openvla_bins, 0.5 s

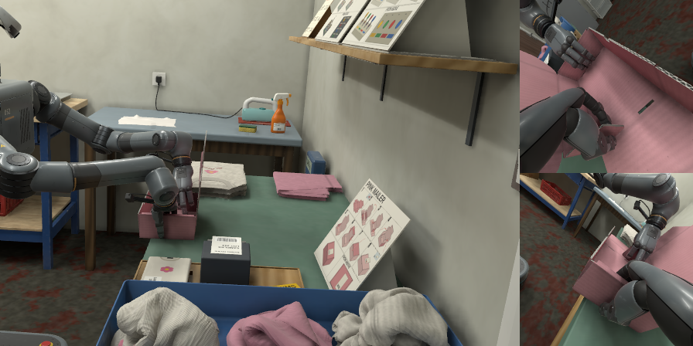R -292 176 1615, -8 93 36, -2 -36 93, 5, tips 15 40 122, 25 61 124, 6 64 123, -14 64 120. L -257 114 1844, 13 90 42, -6 -42 91, 28, tips 16 -30 123, 23 -44 115, 6 -106 122, -12 -43 108. Base. Camera 626, 8 -96 -26

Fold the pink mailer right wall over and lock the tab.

129 121 126 106 126 127 0 128 128 128 128 128 128 128 128 128 128 128 128 128 128 128 128 128 128 36 128 128 128 128 128 128 128 128 128 128 128 128 128 128 128
